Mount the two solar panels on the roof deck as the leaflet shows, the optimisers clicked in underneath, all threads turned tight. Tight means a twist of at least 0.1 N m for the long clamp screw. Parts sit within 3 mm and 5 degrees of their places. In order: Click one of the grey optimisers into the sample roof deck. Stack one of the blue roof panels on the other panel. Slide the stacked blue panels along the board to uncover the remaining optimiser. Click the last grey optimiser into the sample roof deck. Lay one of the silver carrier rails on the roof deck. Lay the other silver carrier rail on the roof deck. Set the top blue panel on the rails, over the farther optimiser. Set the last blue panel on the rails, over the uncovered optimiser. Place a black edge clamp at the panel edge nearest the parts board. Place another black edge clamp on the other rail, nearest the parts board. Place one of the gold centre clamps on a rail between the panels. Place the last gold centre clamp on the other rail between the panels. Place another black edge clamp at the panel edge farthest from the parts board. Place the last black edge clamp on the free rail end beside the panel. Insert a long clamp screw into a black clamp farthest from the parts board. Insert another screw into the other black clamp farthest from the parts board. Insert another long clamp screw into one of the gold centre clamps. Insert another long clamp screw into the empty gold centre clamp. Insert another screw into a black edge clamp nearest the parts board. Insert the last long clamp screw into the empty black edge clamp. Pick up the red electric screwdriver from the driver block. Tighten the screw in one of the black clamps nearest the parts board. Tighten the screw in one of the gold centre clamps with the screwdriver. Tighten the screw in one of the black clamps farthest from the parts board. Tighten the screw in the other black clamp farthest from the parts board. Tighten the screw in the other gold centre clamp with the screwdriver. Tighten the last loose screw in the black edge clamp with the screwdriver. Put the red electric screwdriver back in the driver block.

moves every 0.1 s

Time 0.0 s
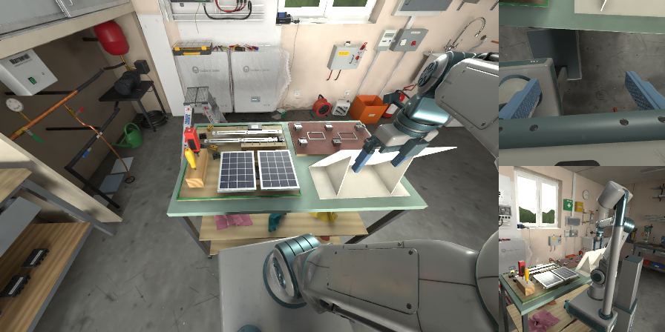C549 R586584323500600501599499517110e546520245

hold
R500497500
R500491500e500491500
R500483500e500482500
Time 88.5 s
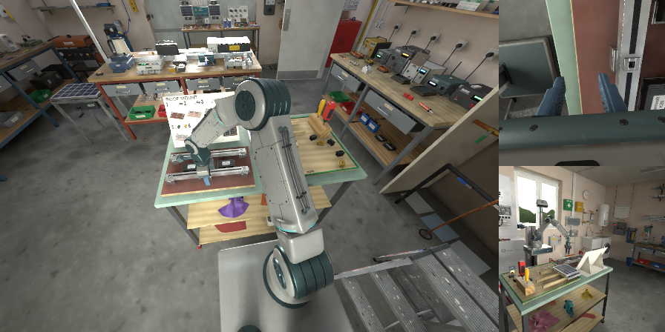C549 R450657366499600500486500599043e507541329

R500468499
R500463500500500500517
R500459501
R500458500500500500517
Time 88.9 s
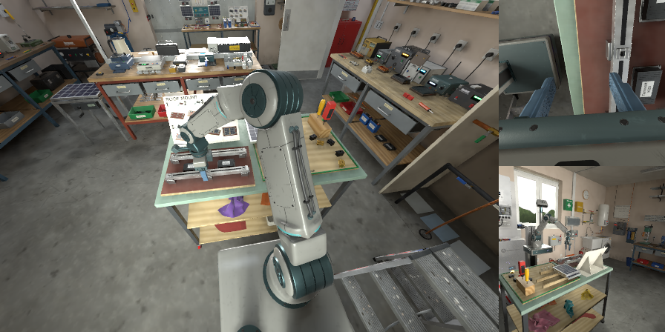C549 R450642366499600500485499599069e511535324

R500459500
R500462501500500500524
R500469500
R500478500
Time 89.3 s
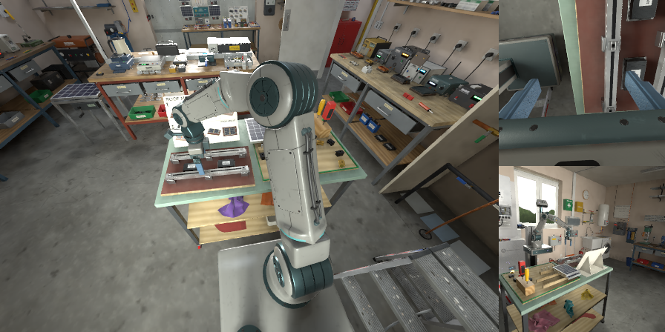C549 R450626366499600501485499599110e514530317

R500490500
R500497500
hold
hold
R500500501
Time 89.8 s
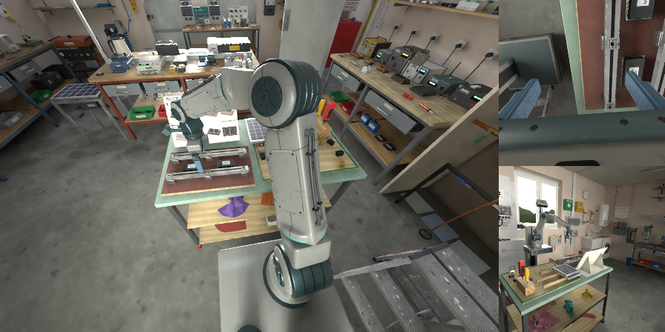C549 R450623366499600501486499599110e514529316

R501501505501501500500
R504502512503502501500
R507502521505503502500
R511502530507504503500e500500500
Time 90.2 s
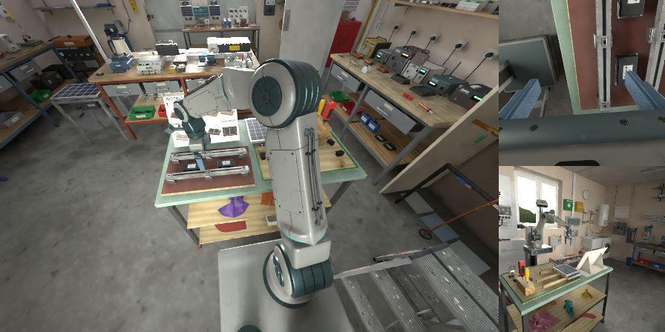C549 R451624371498600505488495599110e515530317

R514503538510505503500e499499499
R517502544512505503500e499500499
R523502549513506503500e499500500
R529503553515507503500e498501501
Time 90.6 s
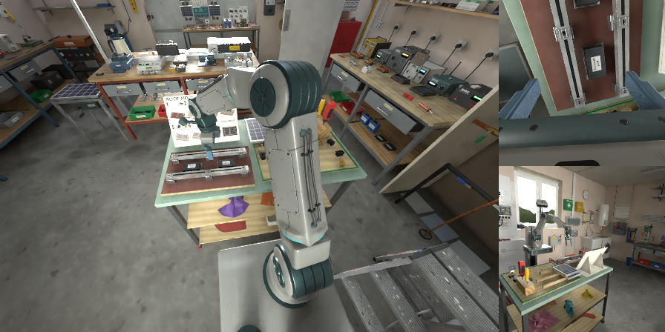C549 R459625389494598521496479598110e514530317

R533505554516507502500e497502502
R537507553517507502500e495504504
R540510551517507501500e492505505
R543513547516507500500e489507507
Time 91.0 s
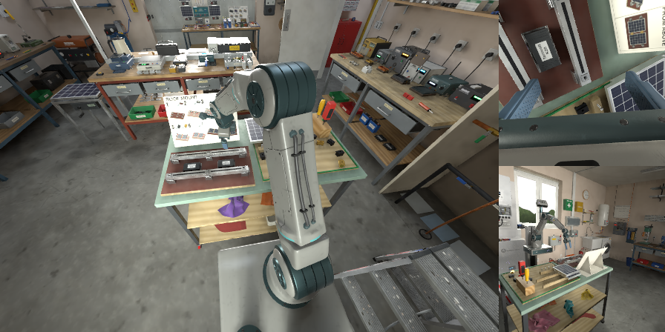C549 R474628412495590544507457590110e512531319

R544515543516506500500e486509508
R546513539516506500500
R547509534517505499500
R546503531517503498500
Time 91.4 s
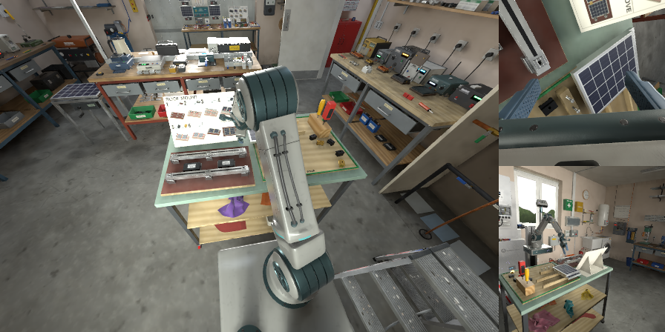C549 R493633429500577563514437577110e507535322

R544497526516501498500
R542490523516500498500
R540483519516498498500e477511502
R534478514516497497500
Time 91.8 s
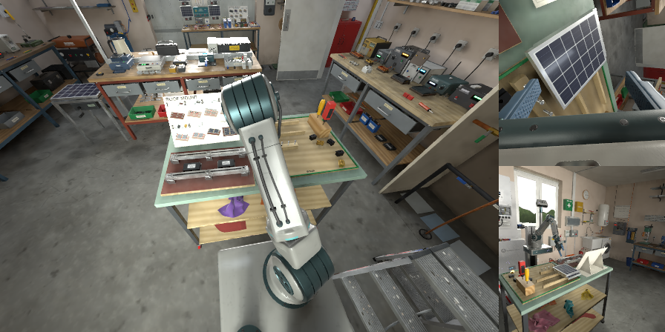C549 R511629439501560580512421560110e499540324

R528474510515496497500e478510499
R524470507514495498500e480510498
R520468503512495498500e480509497
R514468499511494498500e481509497
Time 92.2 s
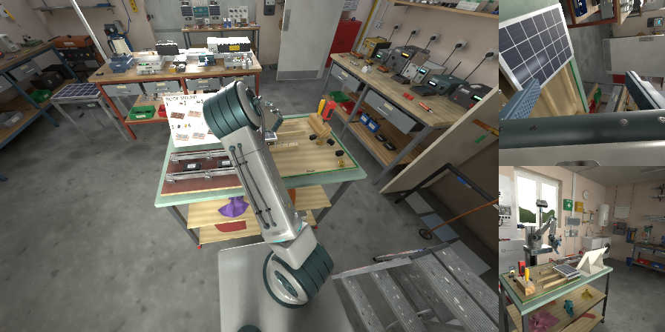C549 R521617442497544590505410544110e491543323

R509468497510494498500e482508496
R506470496509494498500e484508496
R503472495508494498500e486507496
R501476494506495498500e488506497
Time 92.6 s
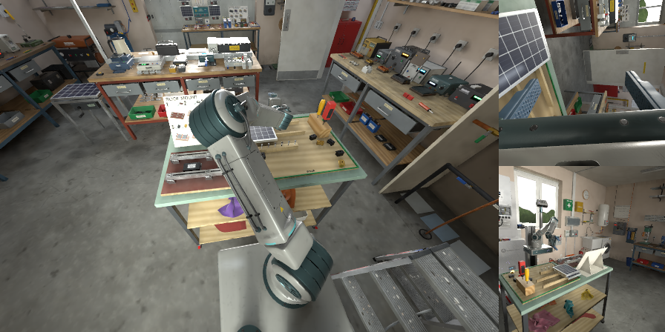C549 R524604440489532594499405532110e484546322

R500479495505496499500e490504497
R500484496504496499500e493504498
R499489497503497499500e495503498
R499494498e497501499
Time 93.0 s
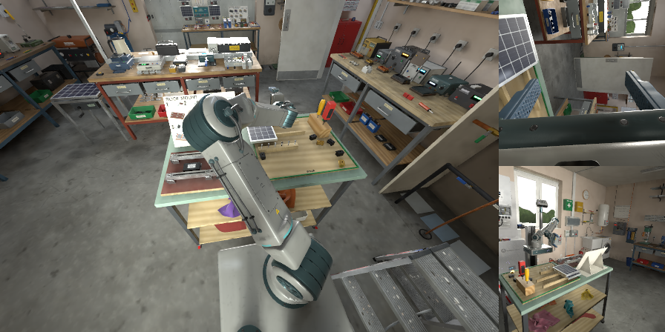C549 R524597438485527595496404526110e481548320

R500497499e499500500
hold
hold
hold
R500512500
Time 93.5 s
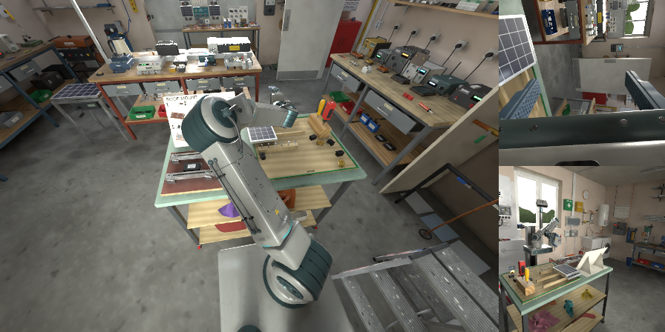C549 R524597438484526595496403526110e480548320

R499526500
R499538500
R499543500e490529519
R500546500e490533521
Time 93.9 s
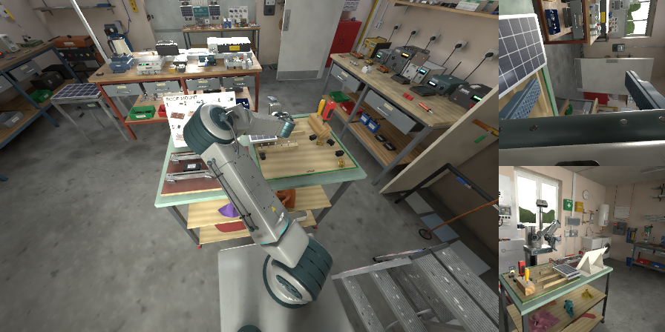C549 R523611438484526595496403526110e477556326

R500547500e492534520
R499547500e493534519
R499546500e495534518
R499546501500499500500e495535517
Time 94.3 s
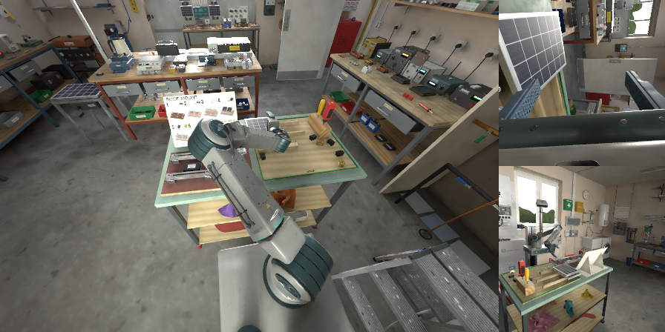C549 R523629438484526595496403526110e474571334

R499545502
R499540506
R498533512
R497526516
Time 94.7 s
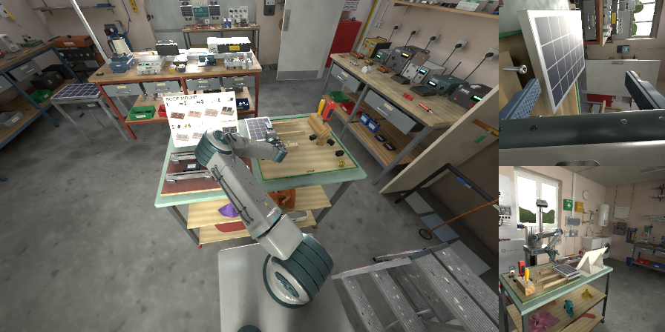C549 R523648441483526595496403526110e474584341

R497521518
R496514519
R497508520
R497505520
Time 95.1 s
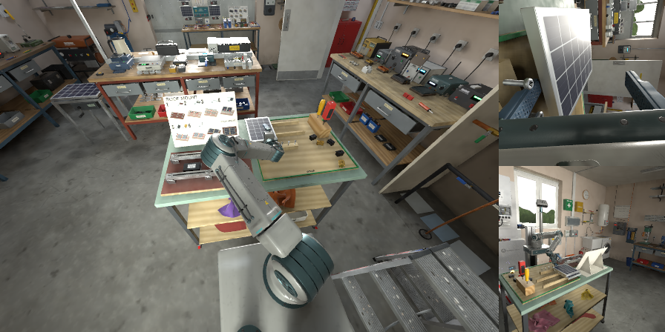C549 R521655449483526595496403525110e476591345

R498503518
R498494511
R499485504
R499485501
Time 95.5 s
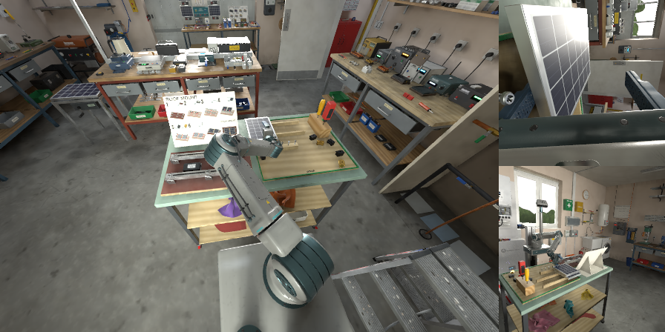C549 R520653454484526595496403526110e478590346

hold
R500498500
R500498500501500500460
R500498500501500500460
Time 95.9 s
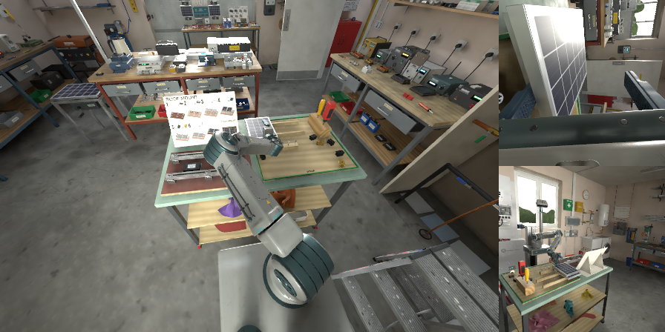C549 R520651454484526595496403525093e478589345

R500500500500500500460
R500500500500500500460
R500499500500500500460
R500499500500500500470
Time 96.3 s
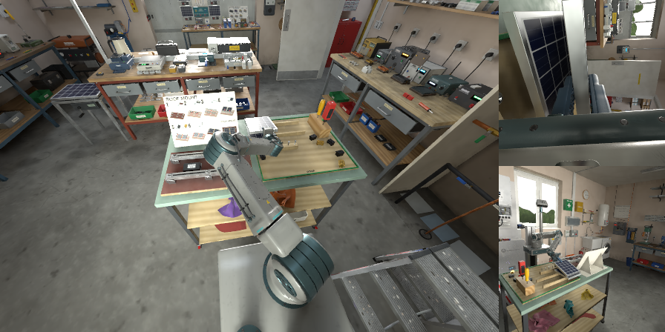C549 R520652454484525595496403525017e478589345

hold
hold
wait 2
R501494490507500501500e493507497
R502488479513500502500e488511494
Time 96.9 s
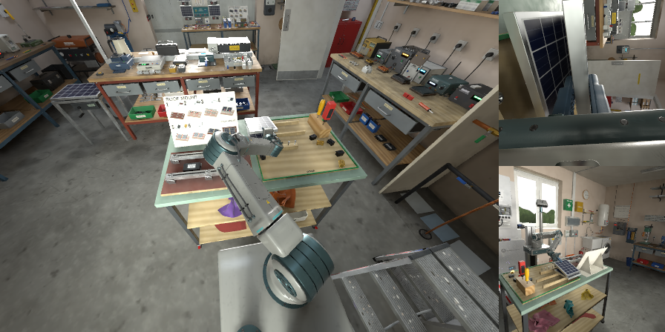C549 R520651453483523596497403523017e477590345

R502484468516500502500e486510492
R501486461513500502500e484505489
R499492452508500501500
R496497446
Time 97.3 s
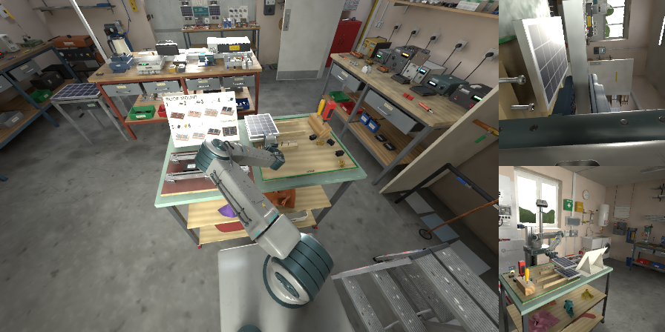C549 R520647436483507598499400507017e470592340

R494499443
R492499445
R486500450
R480500455503501501500
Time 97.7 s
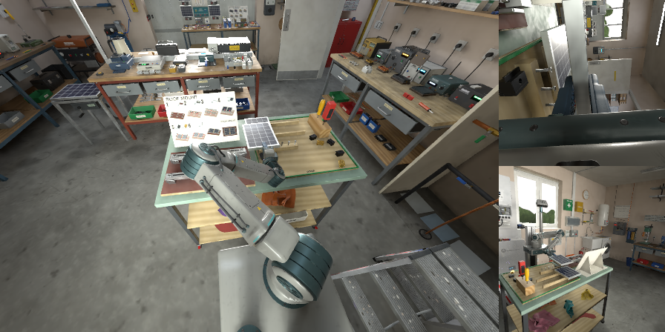C549 R517648414483507598499400507017e462589331

R472501461
R465501466
R457501472
R452502477503499500500
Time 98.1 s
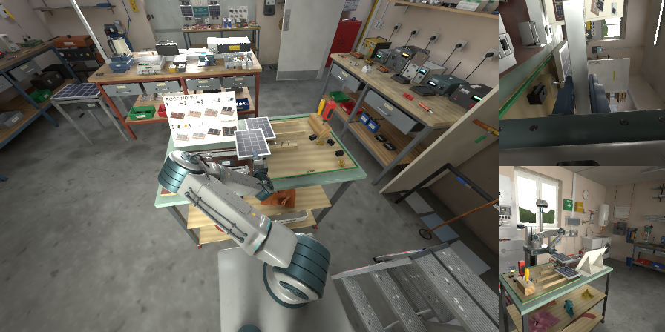C549 R505648400484506599499400506017e453584317

R447502481504499501500
R445503484504499501500
R444503485504499501500
R444503484504499501500
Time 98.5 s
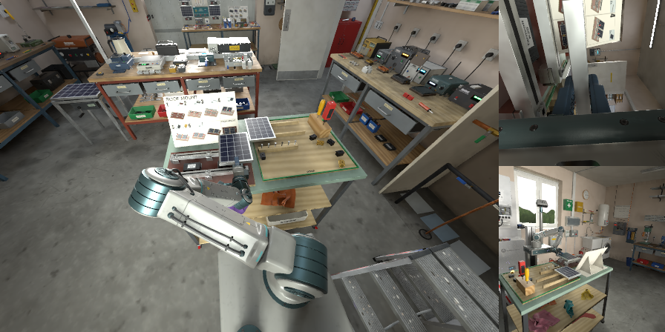C549 R480651392485504599499400504017e446580299

R444502484
R444502484503499501500
R444502484504499501500
R444503484
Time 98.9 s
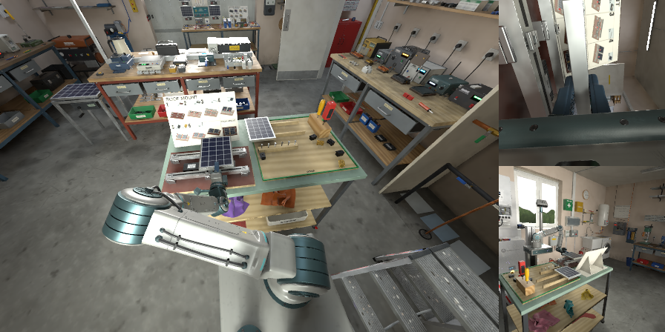C549 R459652385485502599500400502017e443578284

R444503484503499500500
R445502485503500500500
R447502485504500501500
R452503486e495511483
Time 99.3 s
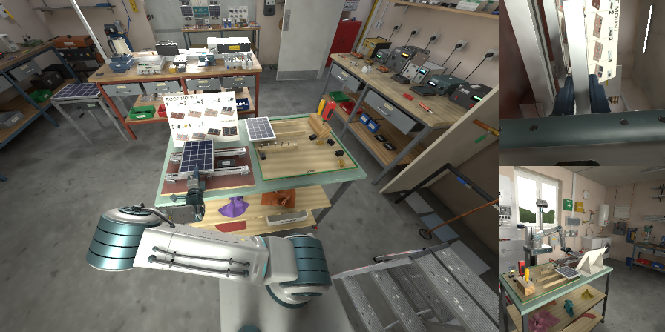C549 R432654378486500599500400500017e441579274

R467507490e495513489
R483509495e496512495
R495506499e497509499
Re498505499
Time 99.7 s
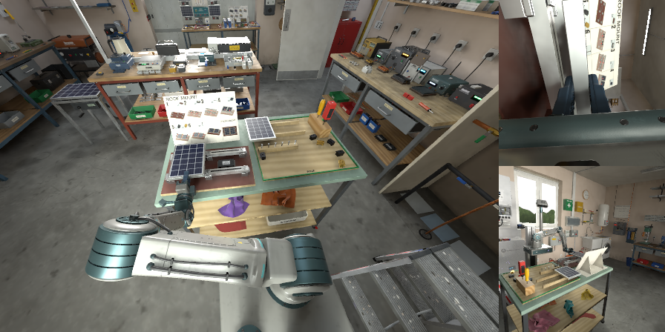C549 R423658375485500599500400500017e440583272

hold
hold
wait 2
R501497500503501500500
hold
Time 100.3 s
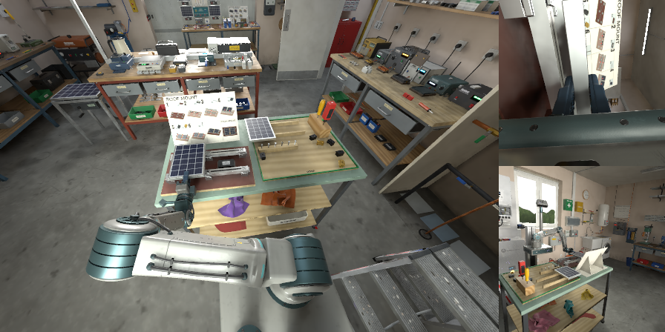C549 R423658375486499599500400499017e440583272

hold
R501502499
R501506499501500501500
R501507499
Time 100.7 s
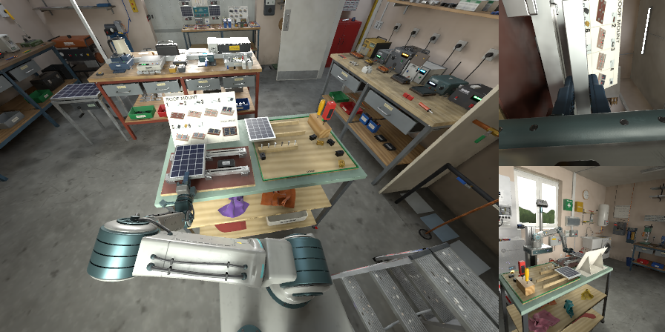C549 R423659375486500599500400500017e439584272

R500506500
R501506500
R500506500
hold
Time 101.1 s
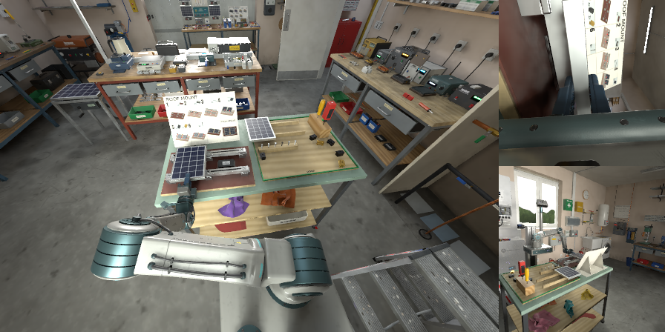C549 R423663375486500599500400500017e439587273

R501500499
hold
hold
R500498501
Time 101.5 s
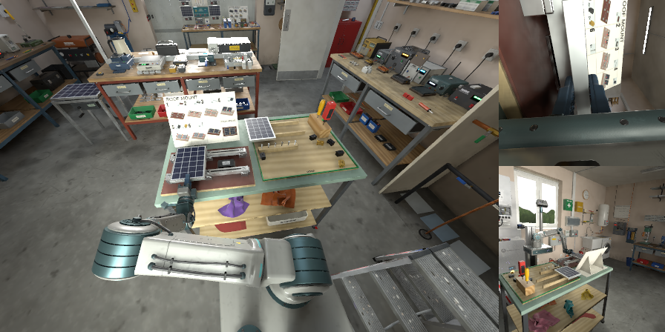C549 R423663375486499599500400500017e439588273

R500497502
hold
R501499500
hold
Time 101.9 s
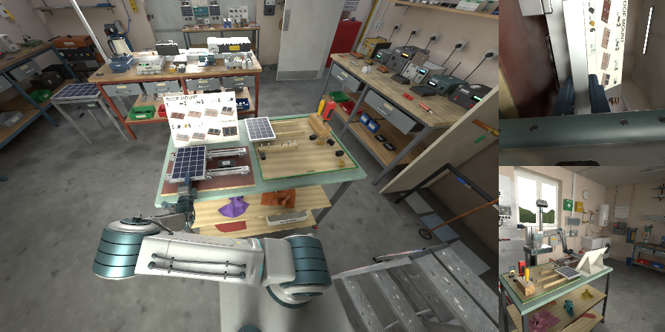C549 R423663375486500599500400500017e439587273

hold
R500499500
hold
R500500500499500500519
hold
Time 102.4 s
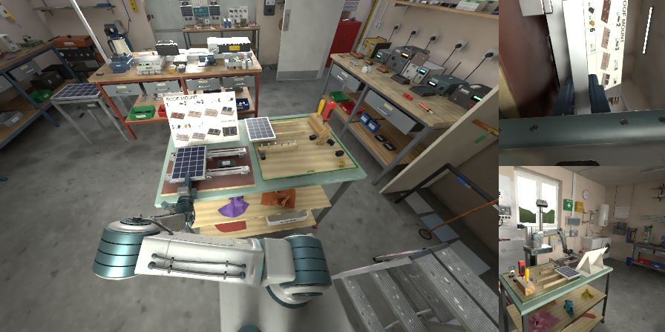C549 R423663375486500599500400500017e439587273

hold
hold
R500499498
R502499488
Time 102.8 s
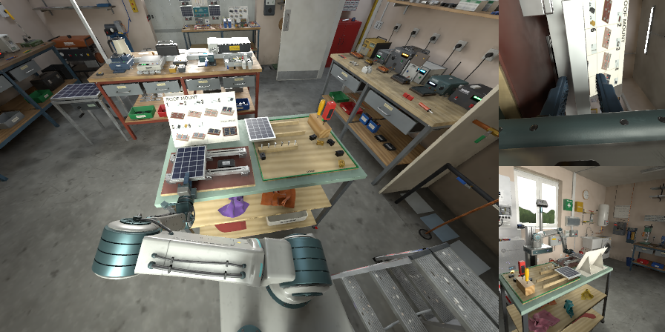C549 R423663375486500599500400500036e439587273

R504498477
R504494471
R504487472
R503473483
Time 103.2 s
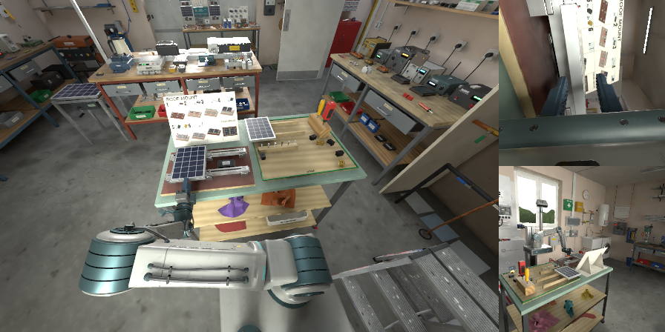C549 R424661366486500599500400500036e440582266

R503461496e513466490
R509462508499500500500
R518471517497500499503
R531484530494500499500
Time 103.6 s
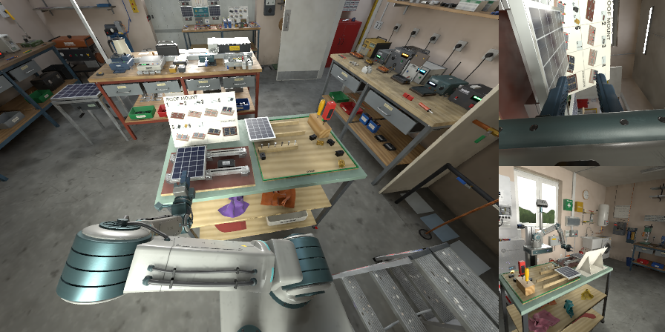C549 R427647365486502599500400502036e446568265

R542494541492500499510
R548501546490500499500
R549503546490500499508
R550502546490499498500
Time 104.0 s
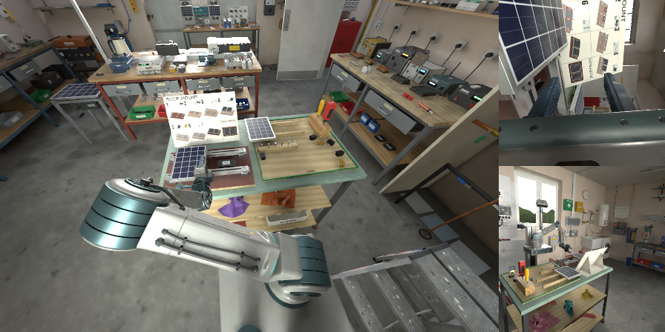C549 R447645385486516598498401515055e451561282

R549502546490499498508
R550502546490500499500
R549502545490500499508
R549501545490499498500
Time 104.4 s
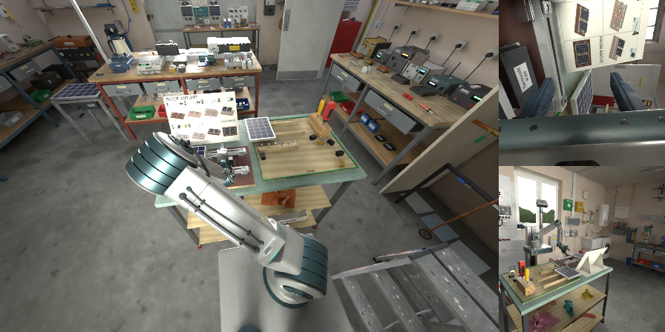C549 R466646402486528595496404528072e462555303

R549501546490499498508
R549502546489499499500
R548502545489499499508
R549501544490499498500
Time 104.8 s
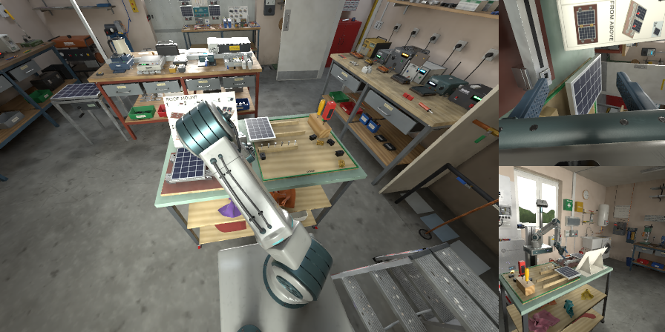C549 R486646422486542589494409542088e480550322

R548501545490499498508
R548502545490499499500
R548502544490500499508
R544504539491500499500
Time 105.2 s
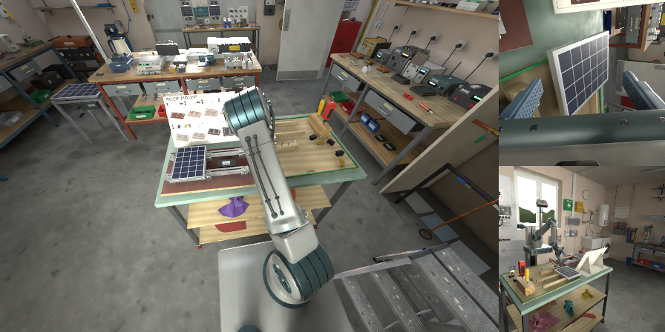C549 R509647444486557581491418556104e502550337

R537506533493499499507
R524511521495499499500
R511513509
R501510501
